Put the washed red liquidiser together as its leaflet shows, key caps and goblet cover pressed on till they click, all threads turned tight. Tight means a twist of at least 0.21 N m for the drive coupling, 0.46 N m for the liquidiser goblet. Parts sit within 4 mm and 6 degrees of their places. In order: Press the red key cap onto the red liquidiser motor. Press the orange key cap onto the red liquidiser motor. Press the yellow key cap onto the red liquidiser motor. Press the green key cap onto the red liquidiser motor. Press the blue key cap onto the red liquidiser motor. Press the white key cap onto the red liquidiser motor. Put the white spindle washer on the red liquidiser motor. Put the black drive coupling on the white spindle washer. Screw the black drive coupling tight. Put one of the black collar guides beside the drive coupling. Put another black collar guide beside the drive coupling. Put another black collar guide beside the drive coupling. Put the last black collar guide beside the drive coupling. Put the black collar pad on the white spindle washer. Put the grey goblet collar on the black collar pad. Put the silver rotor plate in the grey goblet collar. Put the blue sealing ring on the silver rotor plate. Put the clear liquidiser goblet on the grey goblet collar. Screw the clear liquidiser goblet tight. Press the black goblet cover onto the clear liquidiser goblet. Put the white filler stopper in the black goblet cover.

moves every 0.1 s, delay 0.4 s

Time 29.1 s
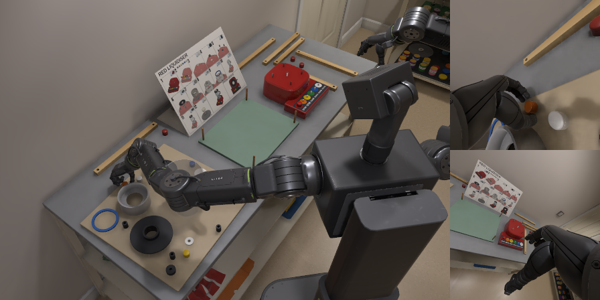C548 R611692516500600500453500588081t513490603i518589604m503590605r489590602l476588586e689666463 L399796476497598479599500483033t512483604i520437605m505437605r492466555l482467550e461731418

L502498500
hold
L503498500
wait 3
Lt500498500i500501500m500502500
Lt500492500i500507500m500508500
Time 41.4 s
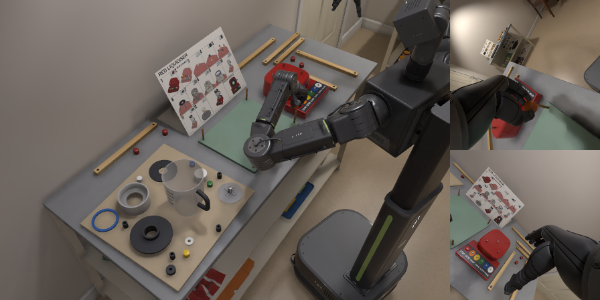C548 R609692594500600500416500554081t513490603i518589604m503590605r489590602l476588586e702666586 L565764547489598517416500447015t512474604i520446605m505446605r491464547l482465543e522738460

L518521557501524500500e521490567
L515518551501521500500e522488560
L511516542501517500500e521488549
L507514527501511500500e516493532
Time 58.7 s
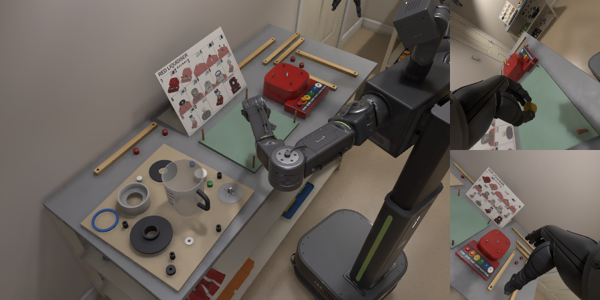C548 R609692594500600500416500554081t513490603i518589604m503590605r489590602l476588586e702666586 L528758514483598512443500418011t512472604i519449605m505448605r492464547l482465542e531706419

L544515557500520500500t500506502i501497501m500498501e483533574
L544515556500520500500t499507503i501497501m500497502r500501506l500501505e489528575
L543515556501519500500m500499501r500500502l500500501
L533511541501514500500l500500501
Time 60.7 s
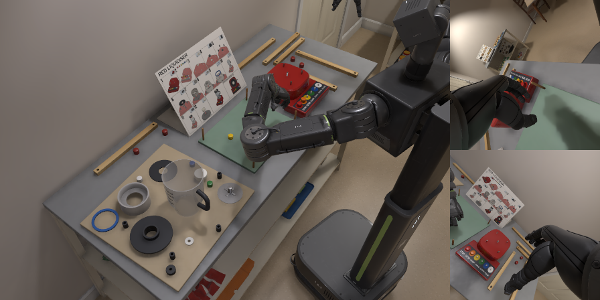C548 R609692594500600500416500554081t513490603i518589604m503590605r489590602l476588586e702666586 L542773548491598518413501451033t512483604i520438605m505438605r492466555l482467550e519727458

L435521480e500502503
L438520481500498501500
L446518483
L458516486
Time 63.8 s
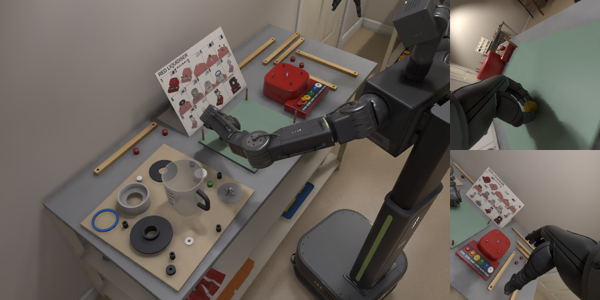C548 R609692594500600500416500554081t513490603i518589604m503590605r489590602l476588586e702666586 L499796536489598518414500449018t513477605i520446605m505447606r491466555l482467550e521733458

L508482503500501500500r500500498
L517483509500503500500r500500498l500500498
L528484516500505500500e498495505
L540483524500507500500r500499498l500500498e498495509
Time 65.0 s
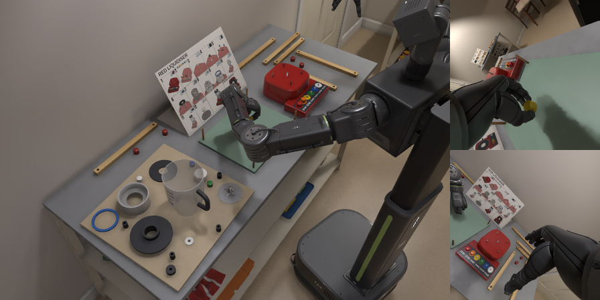C548 R609692594500600500416500554081t513490603i518589604m503590605r489590602l476588586e702666586 L524782551492598519407499463015t513475604i520447605m506447605r492465548l482466544e520731465

L563484529501508499500e507500539
L563486529501508499500
L563490530501508500500
L561495534500507500500
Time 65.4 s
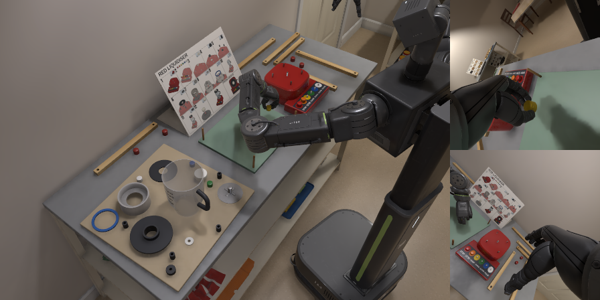C548 R609692594500600500416500554081t513490603i518589604m503590605r489590602l476588586e702666586 L544776561494598519404499474015t513475604i520447605m506447605r492465548l482466543e521731475

L558502539500507500500
L553507541500506500500
L549511542501506500500
L540513537501504500500e530505543
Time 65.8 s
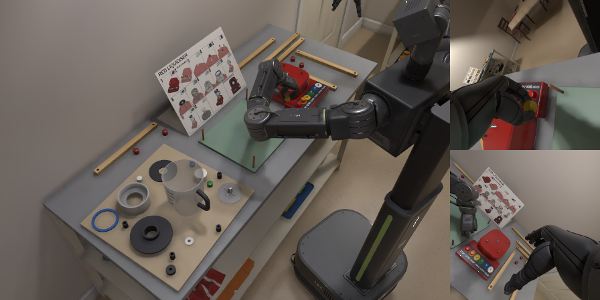C548 R609692594500600500416500554081t513490603i518589604m503590605r489590602l476588586e702666586 L564773571496598520402499482015t513475604i520447605m506447605r492465548l482466543e525731489

L530514528501503500500t502488497i499505499r500499499l500499499
L519514517
L509516508501501500500
L503514502
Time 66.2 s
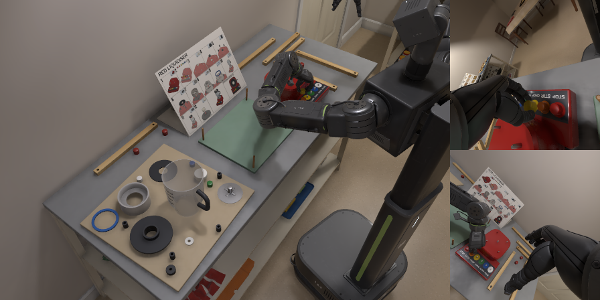C548 R609692594500600500416500554081t513490603i518589604m503590605r489590602l476588586e702666586 L579775583497598520401499488015t513475604i520447605m506447605r492465548l482466543e532733502

L500510499
L500504499
hold
hold
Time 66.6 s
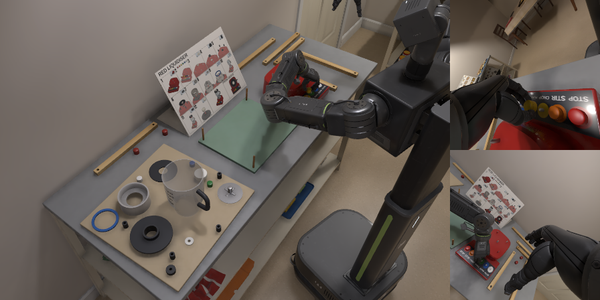C548 R609692594500600500416500554081t513490603i518589604m503590605r489590602l476588586e702666586 L585781589497598520400499490015t514474604i520446606m506447605r492464547l482465542e539735511

hold
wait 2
L499499498
L498499497
hold
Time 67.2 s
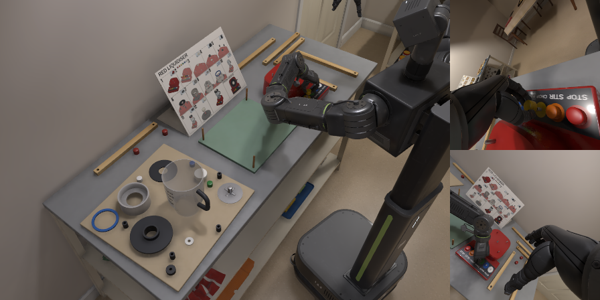C548 R609692594500600500416500554081t513490603i518589604m503590605r489590602l476588586e702666586 L585782589497598520400499491015t514474604i520446606m506447605r492464547l482465542e539736511

hold
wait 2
L500505500
L500510500
L500514500
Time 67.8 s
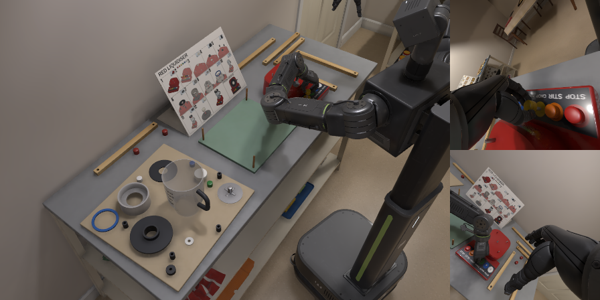C548 R609692594500600500416500554081t513490603i518589604m503590605r489590602l476588586e702666586 L585782589497598520400499490015t514474604i520446606m506447605r492464547l482465542e539736510

L500514500
L500509499t500489496i500507498
hold
hold
hold
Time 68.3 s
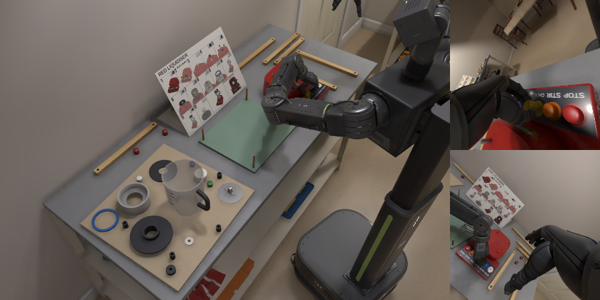C548 R609692594500600500416500554081t513490603i518589604m503590605r489590602l476588586e702666586 L585785589498598520400499490015t514474604i520446606m506447605r492464547l482465542e540738511

hold
L500502499t502483495i498508498m499508497
L500504499t502482494i498509497m499509496
L500508499t502481494
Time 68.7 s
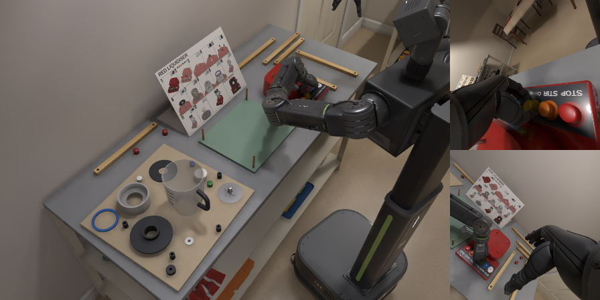C548 R609692594500600500416500554081t513490603i518589604m503590605r489590602l476588586e702666586 L585787589497598520400499491015t513475604i521447605m506447605r492464547l482465542e540739510

L500510498i498510497
hold
L499508498
Lt503482494m500508497
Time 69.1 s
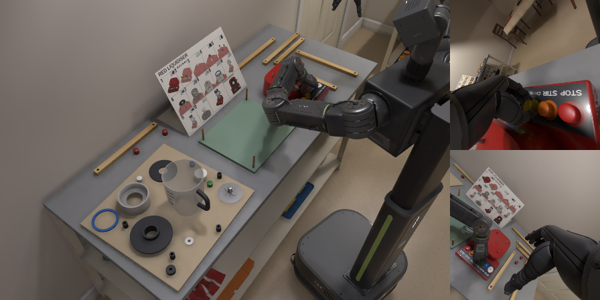C548 R609692594500600500416500554081t513490603i518589604m503590605r489590602l476588586e702666586 L585788589498598520400499491014t513474604i520446606m505447605r492464547l482465542e541739510

L499506499
L499503499
L499500499
L499497499
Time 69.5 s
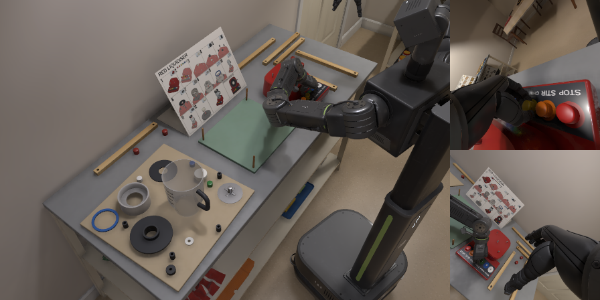C548 R609692594500600500416500554081t513490603i518589604m503590605r489590602l476588586e702666586 L585789589498598521400500490014t512474604i520447605m505448604r492464547l482465542e541740510

L500495499
hold
L500496498
hold
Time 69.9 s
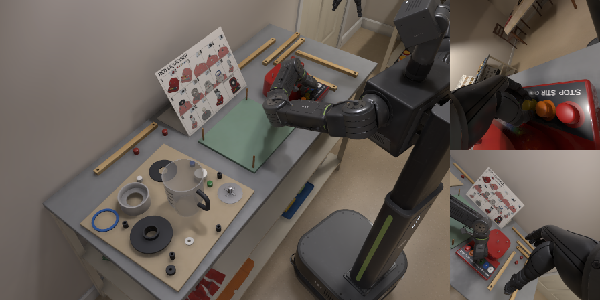C548 R609693594500600500416500554081t513490603i518589604m503590605r489590602l476588586e702666586 L585789589498598520400500490014t512474604i520447605m505448605r492464547l482465542e541740510

hold
hold
Lt501490497i499505498m500504498
Lt500499500i500501500m500501500
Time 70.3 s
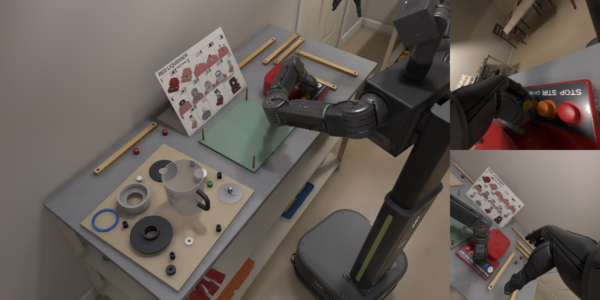C548 R609692594500600500416500554081t513490603i518589604m503590605r489590602l476588586e702666586 L585788589498598520400499491014t513474604i520447606m505448605r492464547l482465542e541739510

Lt500501500i500499500m500499500
Lt500502500i500498500m500499500
Lt500502500i500498500m500498500
Lt500502500i500497500m500497500
Lt500503500i500497500m500496500
Lr500501502l500501502
Lr500501503
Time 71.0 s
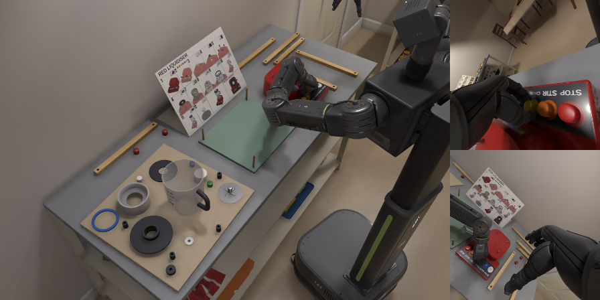C548 R609692594500600500416500554081t513490603i518589604m503590605r489590602l476588586e702666586 L585788589497598520400499490019t513477605i520445606m506446606r492464547l482465542e541739510

Lr500502506l501502505
L500495499l500501503
L500488499r500500503l501502503
L498484497500499500500r500500502l501501502
L496484493500496500500l501501502e491492494
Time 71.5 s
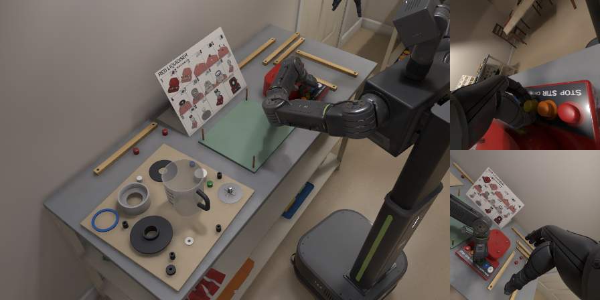C548 R609692594500600500416500554081t513490603i518589604m503590605r489590602l476588586e702666586 L585788589497598520400499490025t513480604i520441606m506442606r492465548l481465544e541739510

L491487487500491499500r500500502e484492485
L486488480499486499500l500500501
L480489473499481499500r500500501
L477488469499478499500
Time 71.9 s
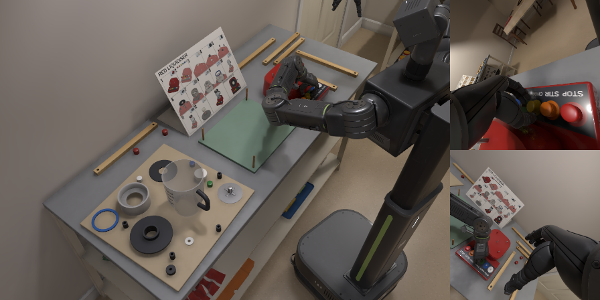C548 R609692594500600500416500554081t513490603i518589604m503590605r489590602l476588586e702666586 L584785589497598520401499490026t512480604i520441606m506441606r492466554l482468548e539737510

L475488466499476499500l500499501
L475488466498475499500
L475489466498475499500
L475490467498475499500
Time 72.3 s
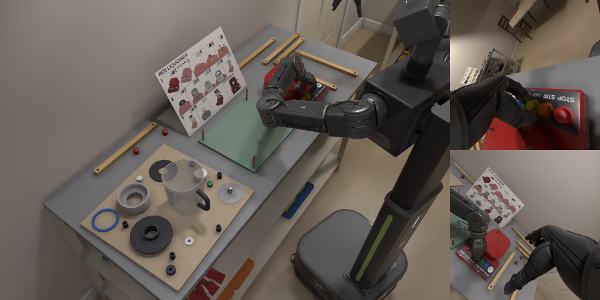C548 R609692594500600500416500554081t513490603i518589604m503590605r489590602l476588586e702666586 L581781584495598519403500477026t512480604i520441606m506441606r492466555l482468549e534736504

L474491467498475499500
L474491468498475499500
L474492468499476499500
L474493469499476499500
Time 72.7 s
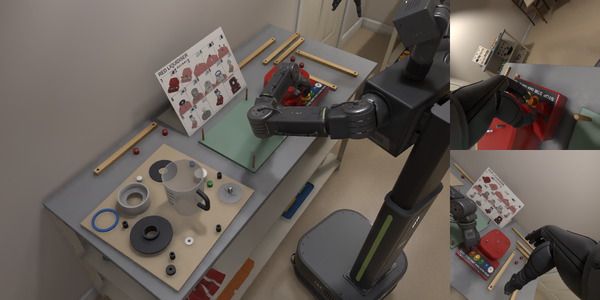C548 R609692594500600500416500554081t513490603i518589604m503590605r489590602l476588586e702666586 L572778574491598516412500452026t513480604i520441606m506441606r492466555l482467550e525733490

L474494469499476499500
L473495470499475499500
L474496470499475499500
L473497471499475498500
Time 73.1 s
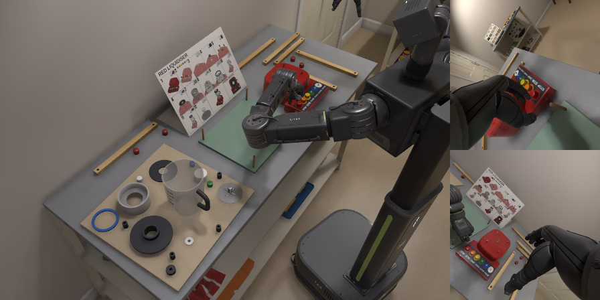C548 R609692594500600500416500554081t513490603i518589604m503590605r489590602l476588586e702666586 L563775564488599512429500429026t513480604i520441606m506441606r492466555l482467550e521731476

L473497471499475498500
L473498472499475498500
L473498472499475499500
L473499472500475499500
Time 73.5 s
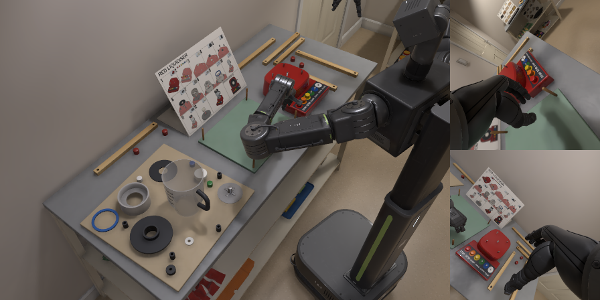C548 R609692594500600500416500554081t513490603i518589604m503590605r489590602l476588586e702666586 L555773554487599507451500413026t513480604i520441606m506441606r492466555l482467550e519729463

L472500472500475499500
L472500471500475499500
L472500471500475499500
L472501471500475499500
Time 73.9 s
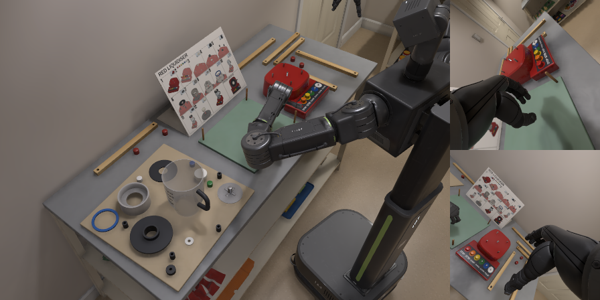C548 R609692594500600500416500554081t513490603i518589604m503590605r489590602l476588586e702666586 L544773544488599502480500402026t513480604i520441606m506441606r492466555l482467550e520725448

L472502471500475499500
L472502471500475499500
L472502470500475499500
L472503470500475499500
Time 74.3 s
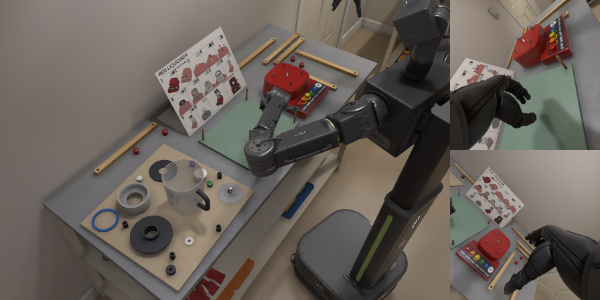C548 R609692594500600500416500554081t513490603i518589604m503590605r489590602l476588586e702666586 L536773536489599500505500400026t513480604i520441606m506441606r492466555l482467550e521722441

L471504469500475499500
L471504469501475499500
L471504469501475499500
L471505469501475499500
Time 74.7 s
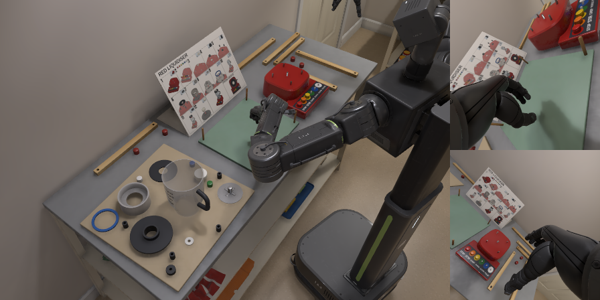C548 R609692594500600500416500554081t513490603i518589604m503590605r489590602l476588586e702666587 L526774525491600497536500407026t513480604i520441606m506441606r492466555l482467550e524717431

L471505469501475499500
L472506469501475499500
L472506470501476499500
L473507470501476499500
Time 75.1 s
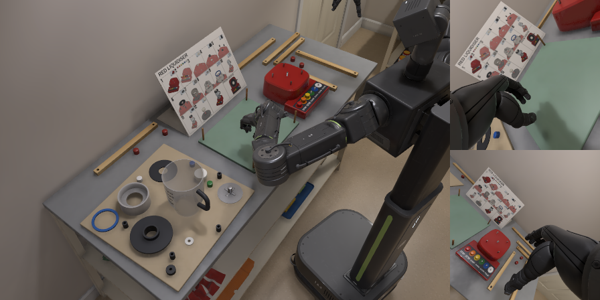C548 R609692594500600500416500554081t513490603i518589604m503590605r489590602l476588586e702666586 L516775516494600496560500420026t513480604i520441606m506441606r492466555l482467550e527712425

L473507470501475500500
L473507470501475500500
L473507469501475500500
L474507469501475500500
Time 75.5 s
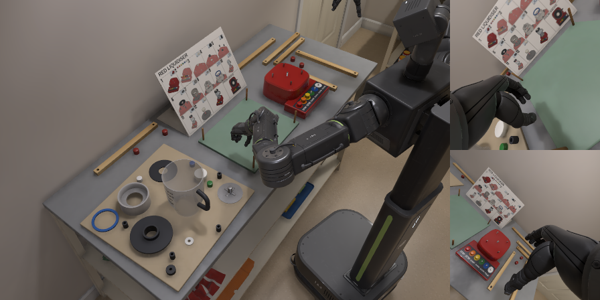C548 R609692594500600500416500554081t513490603i518589604m503590605r489590602l476588586e702666587 L508777507496600496577500437026t513480604i520441606m506441606r492466555l482467550e529710422

L476507471501476500500
L478507474501478500500
L482505479501482500500
L487504484501487500500
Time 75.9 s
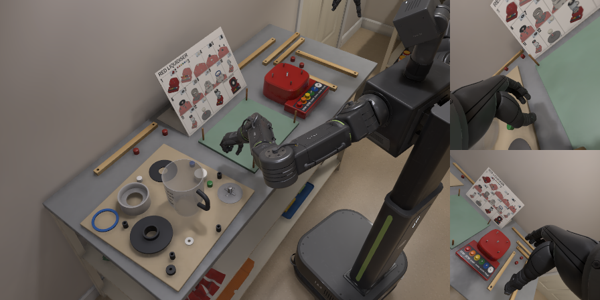C548 R609692594500600500416500554081t513490603i518589604m503590605r489590602l476588586e702666587 L499780498498600496592500460026t513480604i520441606m506441606r492466555l482467550e530707420

L492502489500491501500
hold
hold
hold
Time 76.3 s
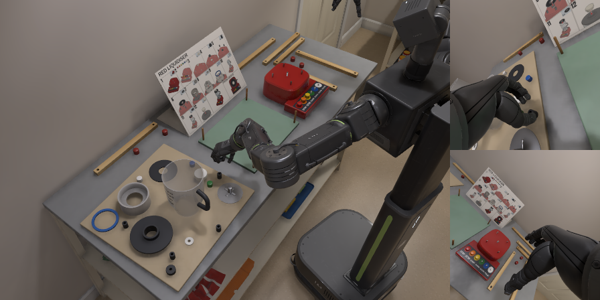C548 R609692594500600500416500554081t513490603i518589604m503590605r489590602l476588586e702666587 L491782489500600498599500484026t513480604i520441606m506441606r492466555l482467550e531707419

L501499500500500500500
hold
hold
L498501496500497500500t500502500i500498500m500498500
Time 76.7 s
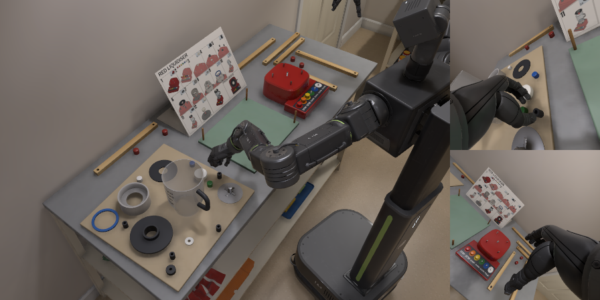C548 R609692594500600500416500554081t513490603i518589604m503590605r489590602l476588586e702666587 L489783487499600498600500492026t513480604i520441606m506441606r492466555l482467550e531707419

L495502492500494500500t500504500i500496500m500496500
L491504487501490500500
L487504484501487500500
L482506479501483500500
L480507476501480500500
L481507477501481501500
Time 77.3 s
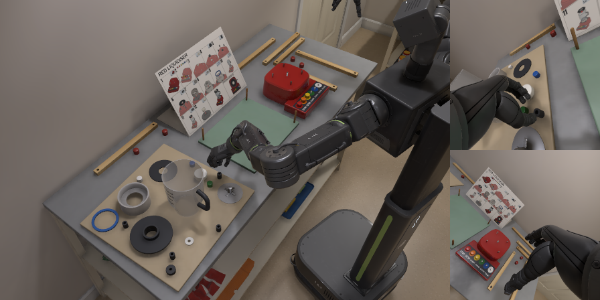C548 R609692594500600500416500554081t513490603i518589604m503590605r489590602l476588586e702666587 L488783485500600498600500496031t512482605i520439606m506439606r492466555l482467550e530707419

L484507481501484501500
L490509487501489501500
L495511493
L499509497
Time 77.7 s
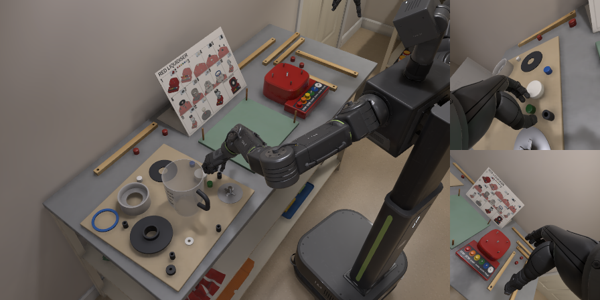C548 R609692594500600500416500554081t513490603i518589604m503590605r489590602l476588586e702666587 L483785480500600499599500511034t512484604i520437606m506437606r492466555l482467550e530707419

hold
hold
L502500500
hold
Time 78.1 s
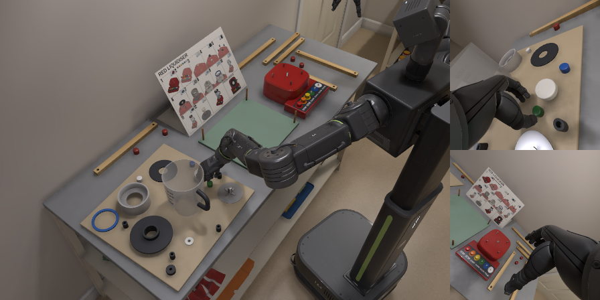C548 R608692594500600500416500554081t513490603i518589604m503590605r489590602l476588586e702666587 L478788475500600500597500526034t512484604i520437606m506437606r492466555l482467550e530708420

hold
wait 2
L502499501
hold
hold
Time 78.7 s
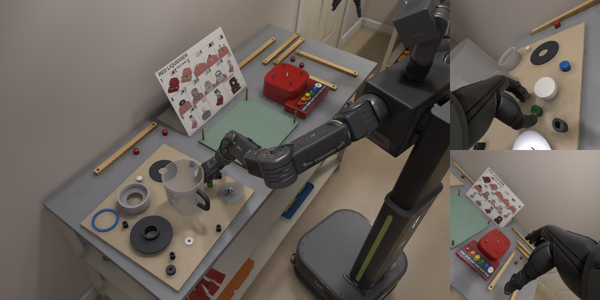C548 R608692594500600500416500554081t513490603i518589604m503590605r489590602l476588586e702666587 L478790475500600500596500526034t512484604i520437606m506437606r492466555l482467550e529709420

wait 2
L501505500
L502511500
L502516500
L502516500
L501511499
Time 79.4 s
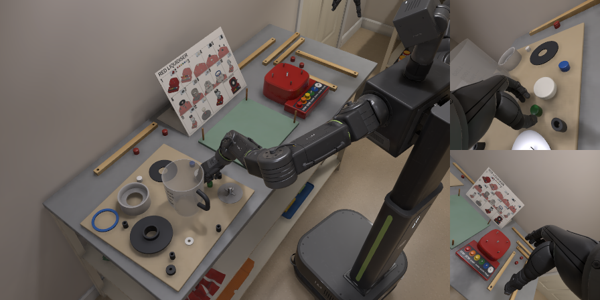C548 R608692594500600500416500554081t513490603i518589604m503590605r489590602l476588586e702666587 L478790475500600500596500526034t512484604i520437606m506437606r492466555l482467550e529709421

hold
hold
hold
hold
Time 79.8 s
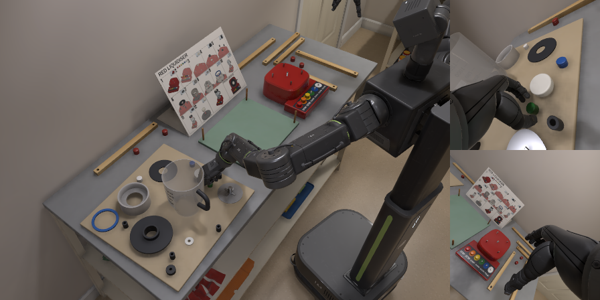C548 R608692594500600500416500554081t513490603i518589604m503590605r489590602l476588586e702666587 L479795475500600500596500526034t512484604i520437606m506437606r492466555l482467550e528712422

Lt500493500i500507500m500506500
Lt500488500i500512500m500512500
Lt500495499i499503499m500503499
Lt500499500i500503499m500502499
Lt500499499i500503499m500503499
